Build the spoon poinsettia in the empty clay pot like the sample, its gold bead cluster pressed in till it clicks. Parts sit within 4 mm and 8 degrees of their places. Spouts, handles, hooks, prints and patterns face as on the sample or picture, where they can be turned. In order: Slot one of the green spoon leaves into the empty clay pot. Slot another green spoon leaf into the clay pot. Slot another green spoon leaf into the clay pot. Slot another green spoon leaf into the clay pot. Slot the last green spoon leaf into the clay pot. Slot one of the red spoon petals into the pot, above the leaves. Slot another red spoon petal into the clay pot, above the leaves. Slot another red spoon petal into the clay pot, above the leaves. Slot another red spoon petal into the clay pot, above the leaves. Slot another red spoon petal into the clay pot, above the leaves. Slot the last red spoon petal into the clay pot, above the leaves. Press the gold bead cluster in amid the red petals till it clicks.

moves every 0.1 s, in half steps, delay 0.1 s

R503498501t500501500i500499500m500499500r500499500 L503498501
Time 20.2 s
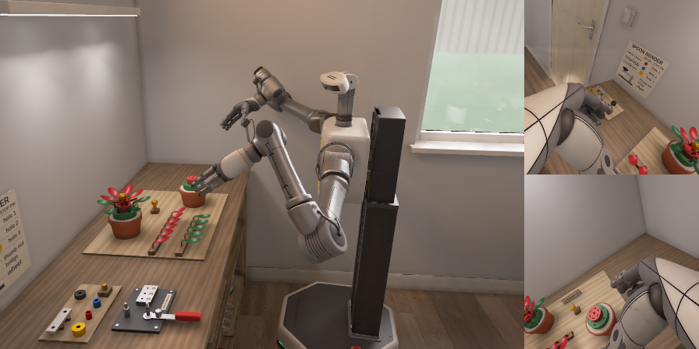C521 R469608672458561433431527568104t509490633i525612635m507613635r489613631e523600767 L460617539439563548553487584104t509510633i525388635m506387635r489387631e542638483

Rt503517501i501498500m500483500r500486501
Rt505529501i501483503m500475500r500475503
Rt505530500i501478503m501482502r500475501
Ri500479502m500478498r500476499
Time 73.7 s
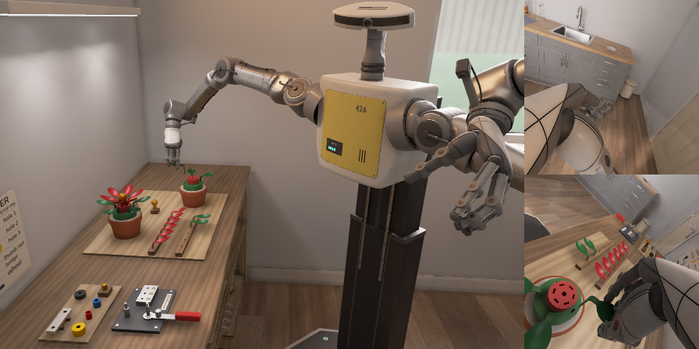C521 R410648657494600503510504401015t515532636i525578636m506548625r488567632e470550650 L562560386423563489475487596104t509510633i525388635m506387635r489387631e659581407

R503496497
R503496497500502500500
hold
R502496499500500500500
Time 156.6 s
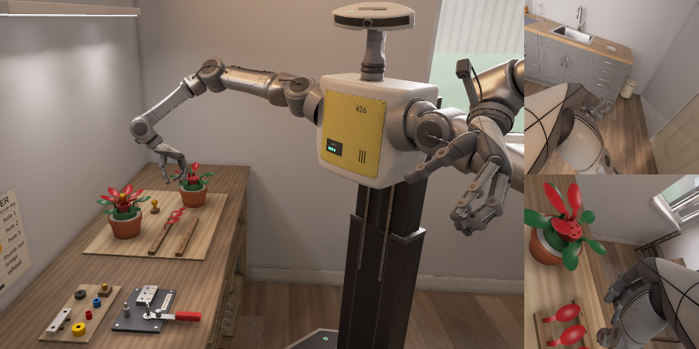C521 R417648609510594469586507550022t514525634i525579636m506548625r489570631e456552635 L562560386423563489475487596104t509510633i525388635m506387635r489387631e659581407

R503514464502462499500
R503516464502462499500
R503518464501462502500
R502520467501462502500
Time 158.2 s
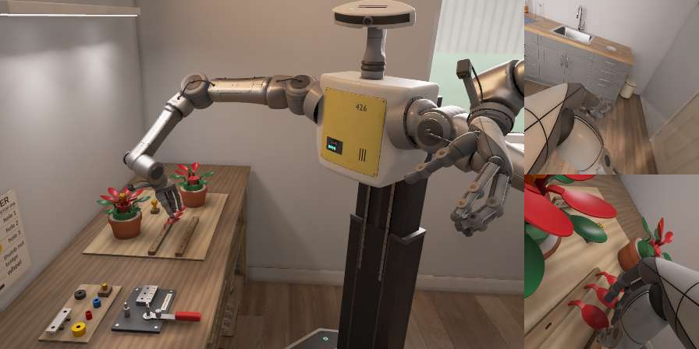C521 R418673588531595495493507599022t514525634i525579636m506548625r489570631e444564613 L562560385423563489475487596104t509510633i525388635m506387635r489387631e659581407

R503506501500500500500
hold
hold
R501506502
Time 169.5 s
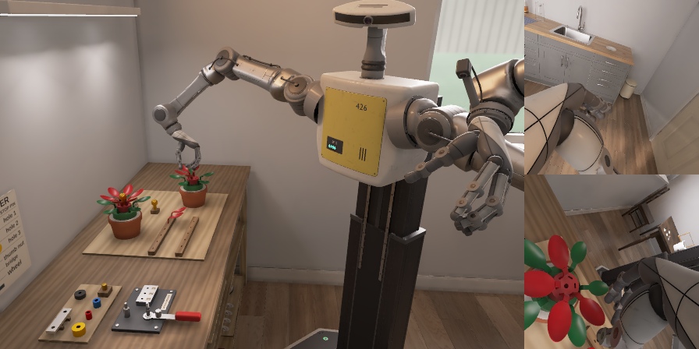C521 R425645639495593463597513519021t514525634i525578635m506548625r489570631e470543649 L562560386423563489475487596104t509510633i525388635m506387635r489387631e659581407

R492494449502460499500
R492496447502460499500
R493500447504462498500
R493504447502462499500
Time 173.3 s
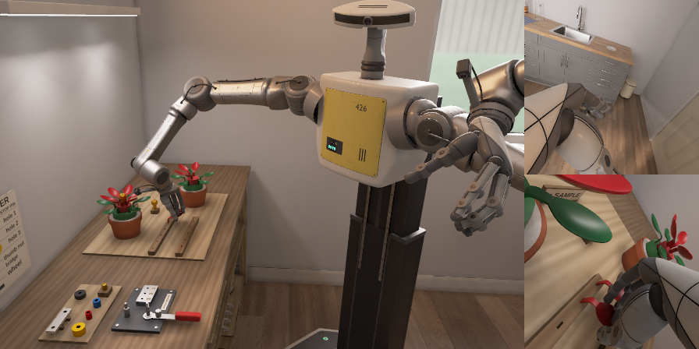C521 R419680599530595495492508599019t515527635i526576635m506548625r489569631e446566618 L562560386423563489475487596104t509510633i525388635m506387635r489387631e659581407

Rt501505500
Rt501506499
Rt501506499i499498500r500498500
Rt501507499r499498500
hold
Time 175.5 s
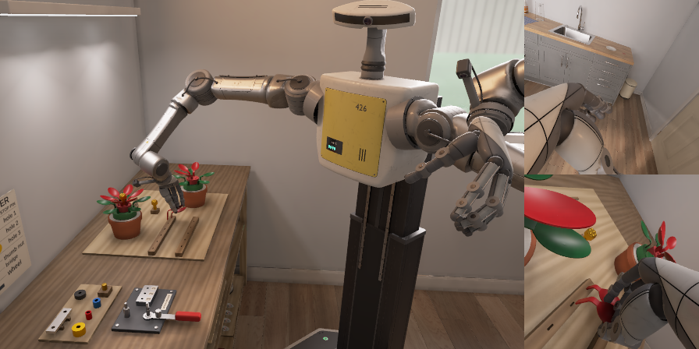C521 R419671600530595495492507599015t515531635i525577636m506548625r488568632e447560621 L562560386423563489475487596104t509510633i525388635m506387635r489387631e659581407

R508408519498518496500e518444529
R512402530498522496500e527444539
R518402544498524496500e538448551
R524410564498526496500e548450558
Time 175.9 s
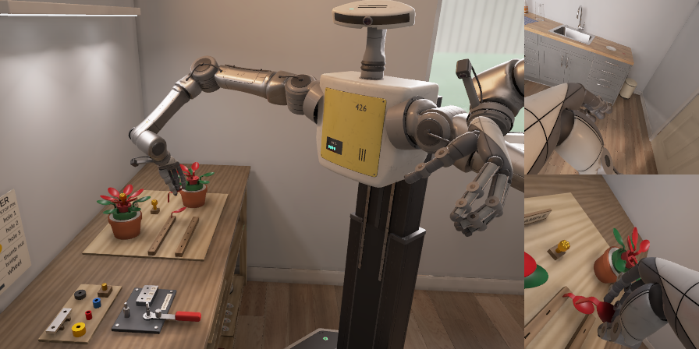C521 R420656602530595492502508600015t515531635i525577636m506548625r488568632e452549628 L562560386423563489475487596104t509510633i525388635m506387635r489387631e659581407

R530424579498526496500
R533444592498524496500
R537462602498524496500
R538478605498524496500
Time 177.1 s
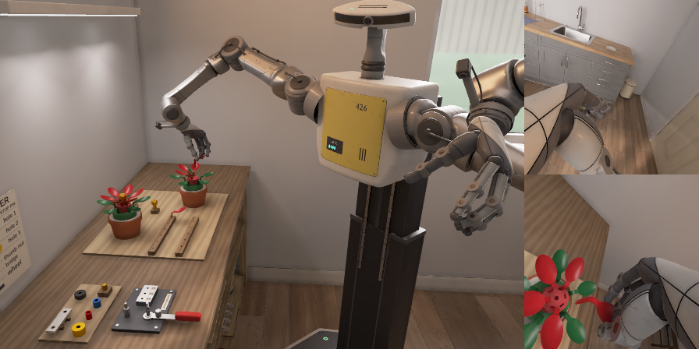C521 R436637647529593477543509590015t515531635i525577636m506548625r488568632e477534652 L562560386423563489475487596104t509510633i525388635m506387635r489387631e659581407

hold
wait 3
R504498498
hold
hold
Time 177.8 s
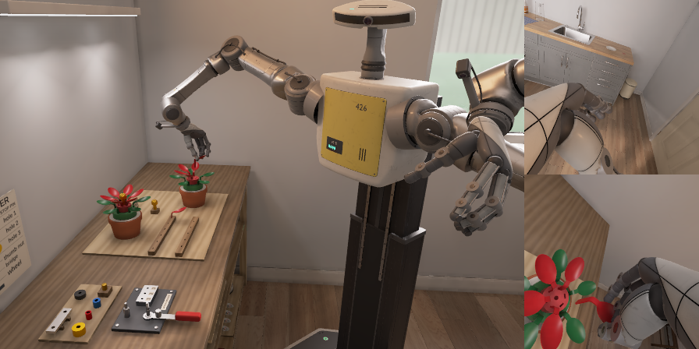C521 R436637647529593477543509590015t515531635i525577636m506548625r488568632e477534652 L562560386423563489475487596104t509510633i525388635m506387635r489387631e659581407

hold
R502516499504498498500
R501532497507496497500
R500540496507496497500
R501540497506498498500
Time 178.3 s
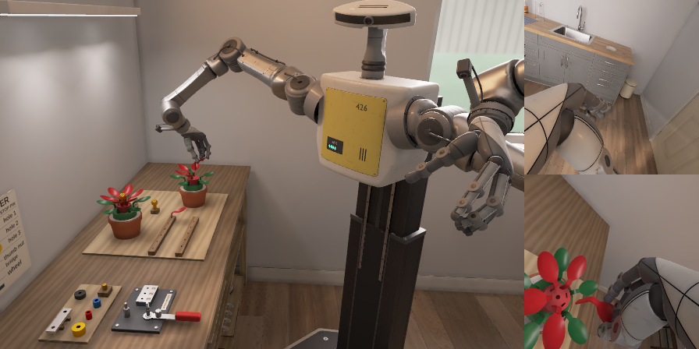C521 R437640647530593480542506591015t515531635i525577636m506548625r488568632e474536650 L563560386423563489475487596104t509510633i525388635m506387635r489387631e659581407

R504534500
R504526500
R503520501500500500500
R502514499
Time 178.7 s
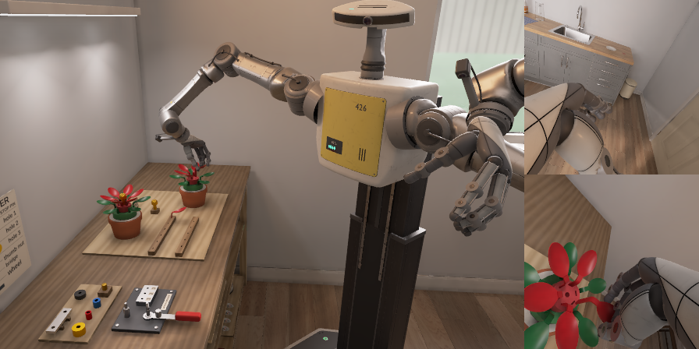C521 R437648647531593483541503591015t515531635i525577636m506548625r488568632e470540648 L562560386423563489475487596104t509510633i525388635m506387635r489387631e659581407

R500506500
hold
hold
hold
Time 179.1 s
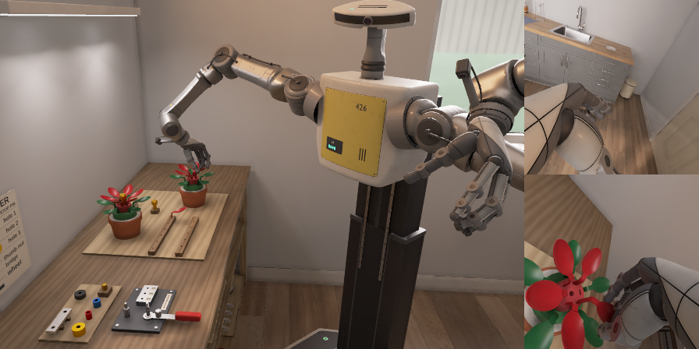C521 R436650647532593483541503591015t515531635i525577636m506548625r488568632e469541647 L562560386423563489475487596104t509510633i525388635m506387635r489387631e659581407

R503504501
R502510499
R502512499
R503512501
R503512501
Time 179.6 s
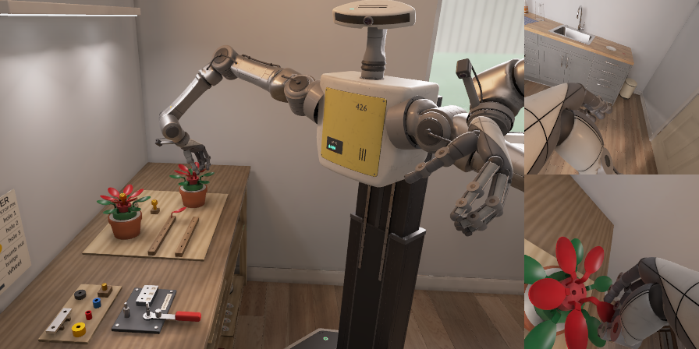C521 R436652647532593483541503591015t515531635i525577636m506548625r488568632e468542647 L562560386423563489475487596104t509510633i525388635m506387635r489387631e659581407

R503510501
hold
hold
hold
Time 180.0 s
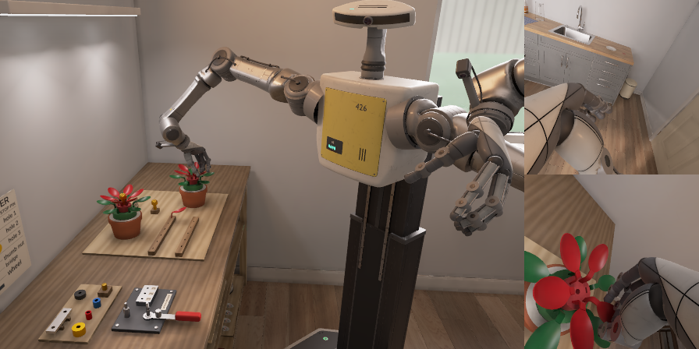C521 R436655647532593483541503591015t515531635i525577636m506548625r488568632e467544646 L562560386423563489475487596104t509510633i525388635m506387635r489387631e659581407

Rt500497500i499502500r501502500
hold
Rt500498499
Rt500497499r501502500
Rt499496500i500499500r500502500
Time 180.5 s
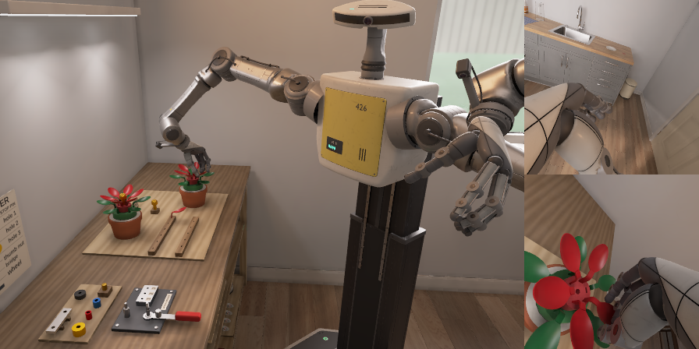C521 R436655647532593483541503591018t515529635i524579636m506548625r489570632e467543646 L562560386423563489475487596104t509510633i525388635m506387635r489387631e659581407

Rt499494500
Rr500500499
Rt500498500
Rt500501500r500499499
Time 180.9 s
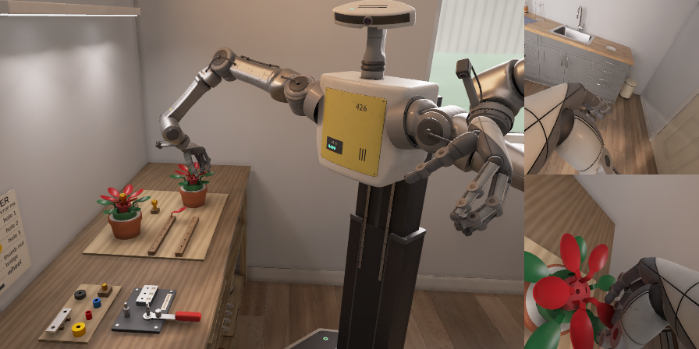C521 R436655647532593483541503591023t514523635i524578636m506548625r489571632e467543646 L562560386423563489475487596104t509510633i525388635m506387635r489387631e659581407

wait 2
R503488501t500501500
R502476499
R501464497500498500500
R499460492500496500500
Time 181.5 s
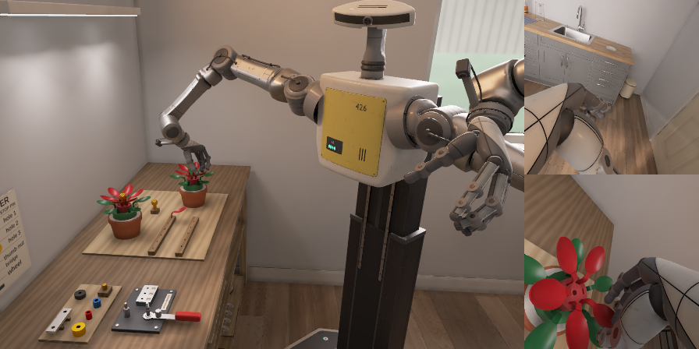C521 R436651647532593483541503591022t514525635i524578636m506548625r489570631e468542647 L562560386423563489475487596104t509510633i525388635m506387635r489387631e659581407

R491464471501490502500
R479470448499486503500
R468478427499480503500
R462488412499476503500e465508467
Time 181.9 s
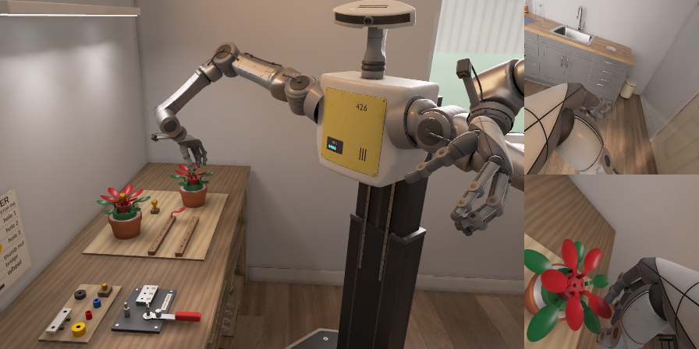C521 R433644639532594485533504594022t514525635i524578636m506548625r489570631e469539647 L562560386423563489475487596104t509510633i525388635m506387635r489387631e659581407

R462502407499476503500e457514457
R463516414498478505500e455520453
R468540427498478505500
R475560439497476503500
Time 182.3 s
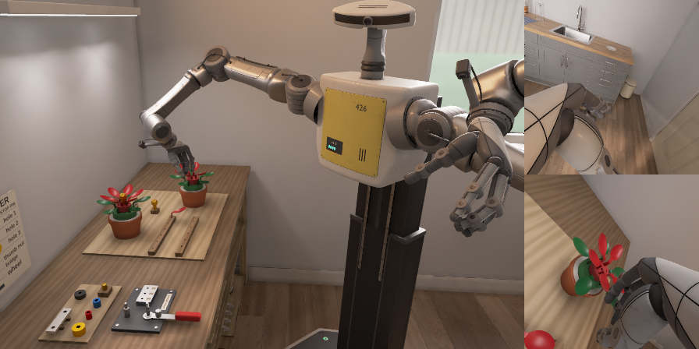C521 R424646620531594490516505599022t514525635i524578636m506548625r489570631e461542639 L562560385423563489475487596104t509510633i525388635m506387635r489387631e659581407

R482580456497476503500
R490590470498476505500
R496586484498480505500
R500574494497484503500
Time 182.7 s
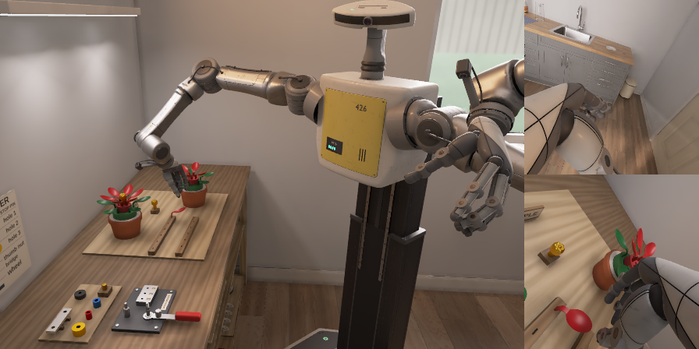C521 R420664611531595494498507600022t514525635i524578636m506548625r489570631e452552629 L562560386423563489475487596104t509510633i525388635m506387635r489387631e659581407

R501552497499490503500
R503532501
R503516501
hold
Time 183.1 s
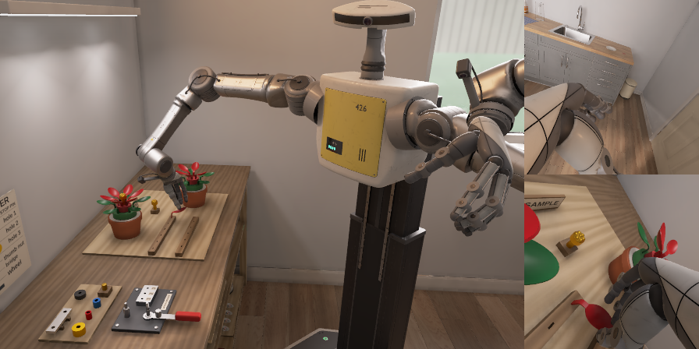C521 R420675611530595495492507599022t514525635i524578636m506548625r489570631e450559625 L562560386423563489475487596104t509510633i525388635m506387635r489387631e659581407

hold
hold
R501506502
R501514502
R503518501
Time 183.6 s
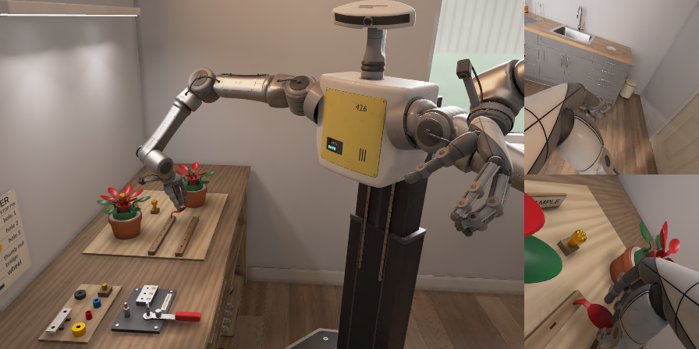C521 R420676611530595495492507599022t514525635i524578636m506548625r489570631e449560625 L562560386423563489475487596104t509510633i525388635m506387635r489387631e659581407

R503516501
R503514501
R503512501
hold
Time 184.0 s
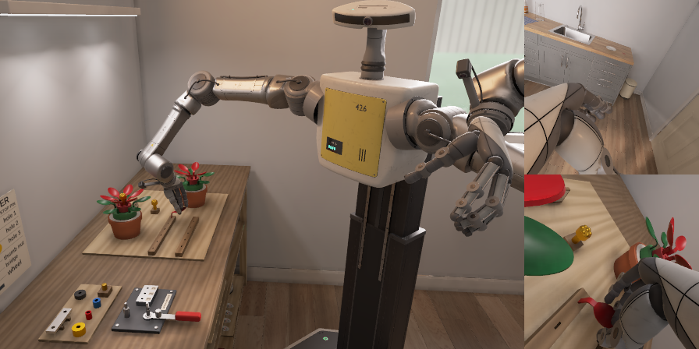C521 R420680611530595495492507599022t514525635i524578636m506548625r489570631e449563624 L562560386423563489475487596104t509510633i525388635m506387635r489387631e659581407

hold
hold
Rt500503500i501498500r499498500
hold
hold
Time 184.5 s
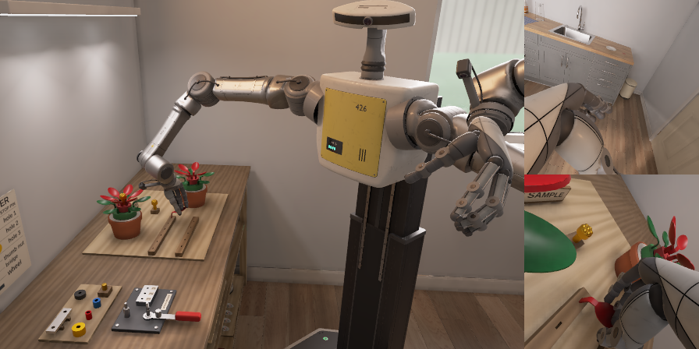C521 R420680611530595495492507599020t515526635i525577636m506548625r488569631e449563624 L562560386423563489475487596104t509510633i525388635m506387635r489387631e659581407

Rt500503500i500498500r500498500
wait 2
Ri501498500r500498500
Rt500502501
hold
Rr501498500
hold
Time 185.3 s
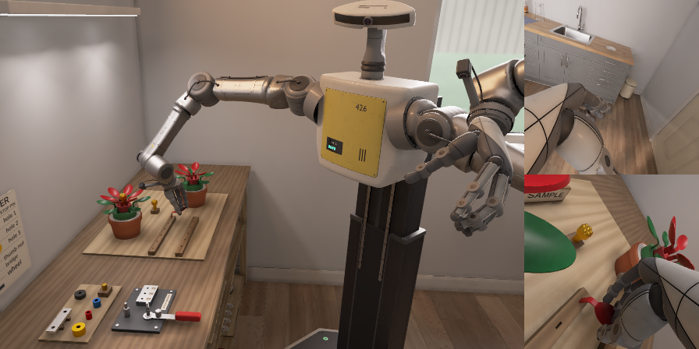C521 R420680611530595495492507599018t515528636i526576636m506548625r488566631e449563624 L562560386423563489475487596104t509510633i525388635m506387635r489387631e659581407

hold
R500488500
R500474500
R503466501
R503460501500498500500
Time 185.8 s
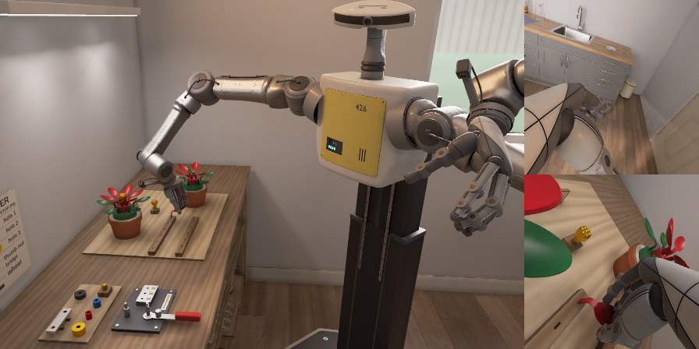C521 R420678611530595495492507599018t515528636i527575636m506548625r489565631e449562624 L562560386423563489475487596104t509510633i525388635m506387635r489387631e659581407

R503450501
R502438504502496499500
R504420509501488497500
R509406516498482496500
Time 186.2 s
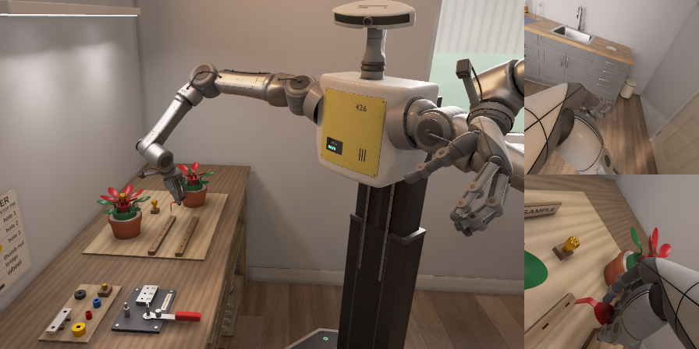C521 R420668611530595496490507599018t515528636i527575636m506548625r489565631e451555628 L562560386423563489475487596104t509510633i525388635m506387635r489387631e659581407

R514400529498478496500
R520400544501476497500
R525410561501476497500
R529426577500476496500
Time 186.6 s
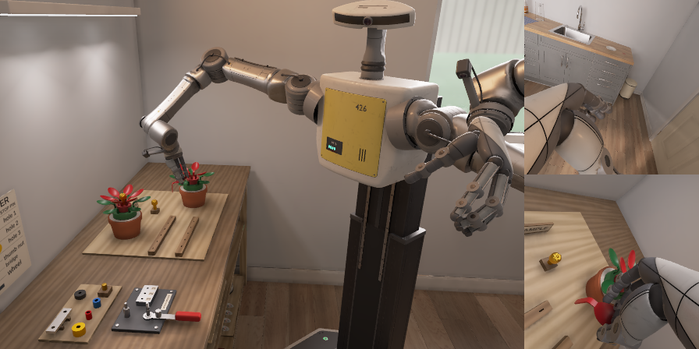C521 R422647617532595501475508597018t515528636i527575636m506548625r489565631e461542639 L562560386423563489475487596104t509510633i525388635m506387635r489387631e659581407

R535446592500476496500
R538462599500476496500
R540478603500476496500
R541492600501478497500
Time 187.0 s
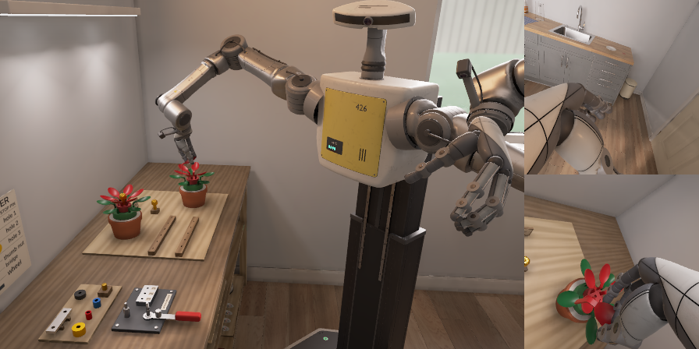C521 R429635636534594507458508591018t515528636i527575636m506548625r489565631e478532652 L562560386423563489475487596104t509510633i525388635m506387635r489387631e659581407

R536500589501482497500e563480533
R530506574501484497500
R520512550
R513514531
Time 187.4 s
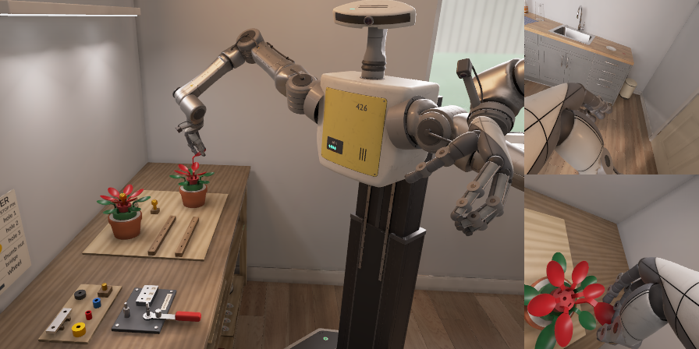C521 R437634655534593512446509583018t515528636i527575636m506548625r489565631e491527659 L563560386423563489475487596104t509510633i525388635m506387635r489387631e659581407

R506508515501498502500
hold
R503498501500500500500
hold
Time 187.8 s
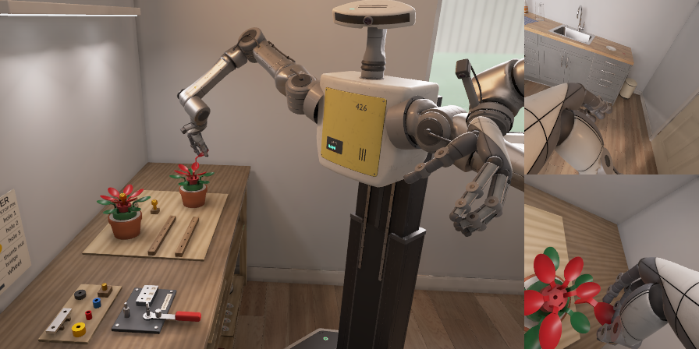C521 R438637659534593513444509582018t515528636i527575636m506548625r489565631e493527659 L562560386423563489475487596104t509510633i525388635m506387635r489387631e659581407

hold
R503516503496502502500
R502532504494504500500
R502540504494504500500
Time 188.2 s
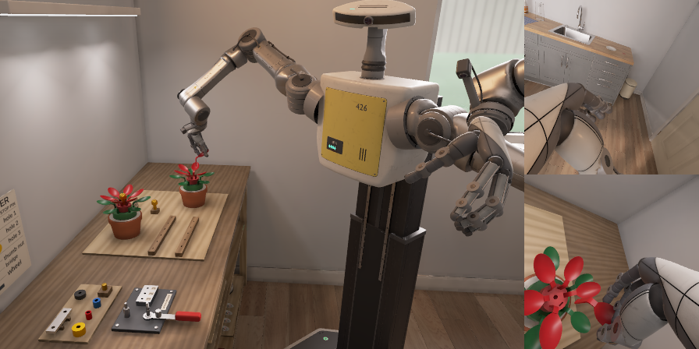C521 R438638659534593512445510583018t515528636i527575636m506548625r489565631e492527659 L562560386423563489475487596104t509510633i525388635m506387635r489387631e659581407

R502538504
R502532504498500501500
R503526501498500501500
R502520499
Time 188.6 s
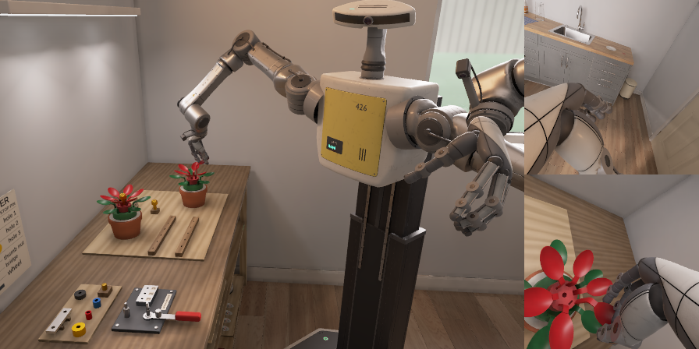C521 R438645660534594508446512583018t515528636i527575636m506548625r489565631e487529657 L562560386423563489475487596104t509510633i525388635m506387635r489387631e659581407

R503516501
R503508501
hold
hold
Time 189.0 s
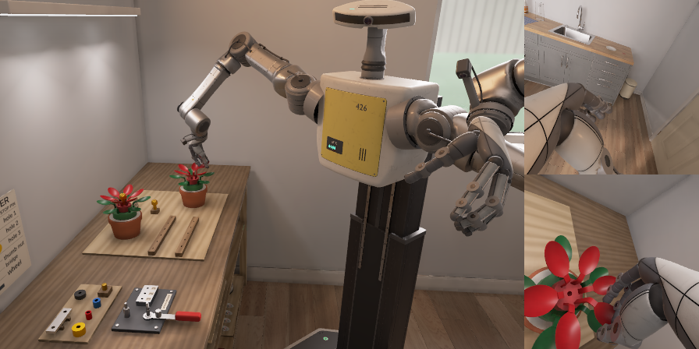C521 R438650660534594508446513583018t515528636i527575636m506548625r489565631e484530656 L562560386423563489475487596104t509510633i525388635m506387635r489387631e659581407

hold
R503502501
R503508501
R502512499
R500514500
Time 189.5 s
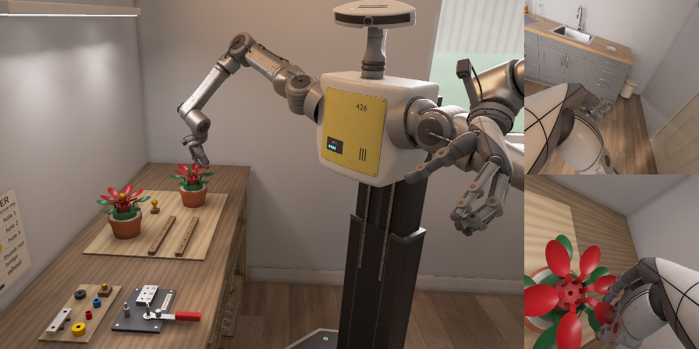C521 R438651660534594508446513583018t515528636i527575636m506548625r489565631e484531655 L562560386423563489475487596104t509510633i525388635m506387635r489387631e659581407

R500512500
R503510501
hold
Rr499498500
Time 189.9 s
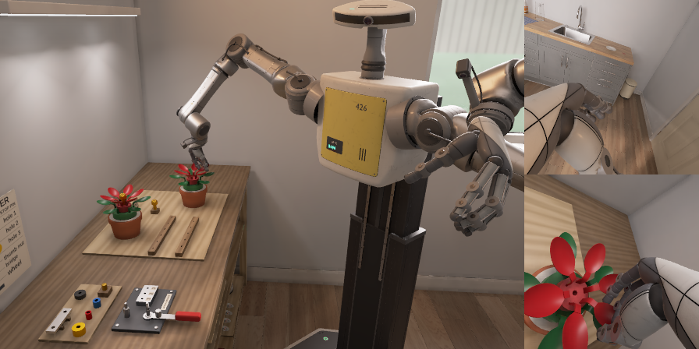C521 R438654660534594508446513583018t515528636i526575636m506548625r489565631e481532654 L562560386423563489475487596104t509510633i525388635m506387635r489387631e659581407

hold
hold
Rt500497500i499502500m500497498r501502500
Rt500498500
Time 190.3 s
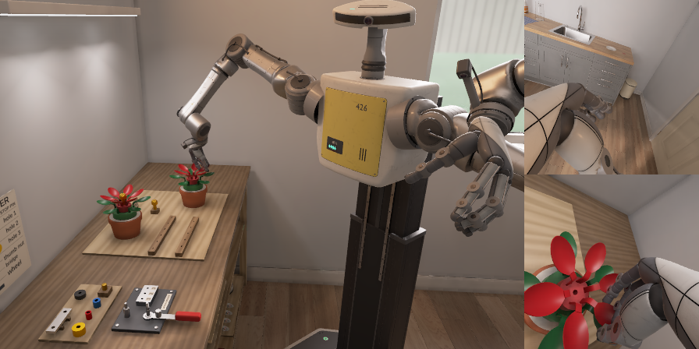C521 R438654660534594508446513583017t515527636i526574636m506548625r488563632e481532654 L562560386423563489475487596104t509510633i525388635m506387635r489387631e659581407

Rt500499499m499497498
Rt500498500i499502500m499497498r500502500
Rt499496500m499497498
Rt499495500m499498498r500502500
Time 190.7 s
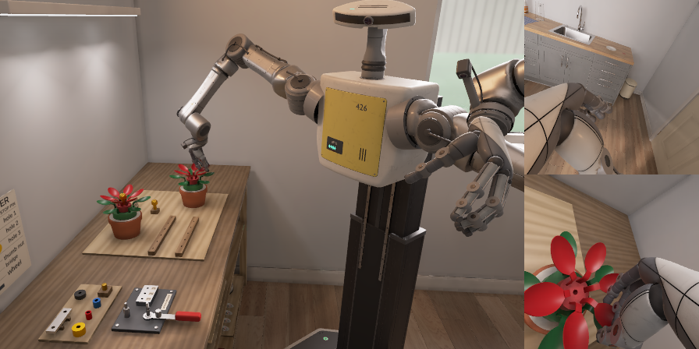C521 R438654660534594508446513583018t514525636i525574636m505544623r489566632e481532654 L562560386423563489475487596104t509510633i525388635m506387635r489387631e659581407

Ri499502500r500502500
Rt499496500m500499499
Rt499496500m500499499r500502500
Rt499496500i500502500
Rt499496499m500500499
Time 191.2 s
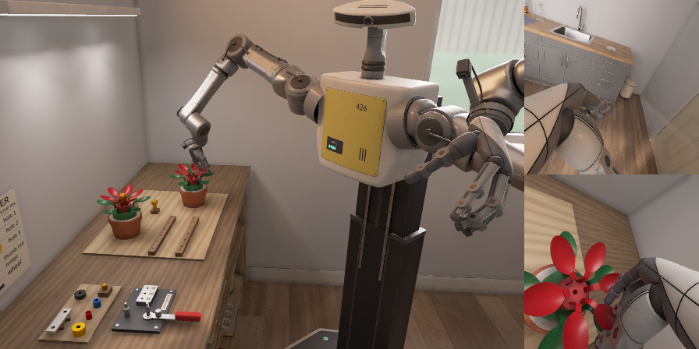C521 R438654660534594508446513583024t513518636i524575635m504541620r489569632e481532654 L562560386423563489475487596104t509510633i525388635m506387635r489387631e659581407

Ri501502500
R500498500t502514499i501496500m502520512r500502500
R500488500t502512499i501499500m503533516r500506500
R502476499t501506499i500503500m502526512r500508500
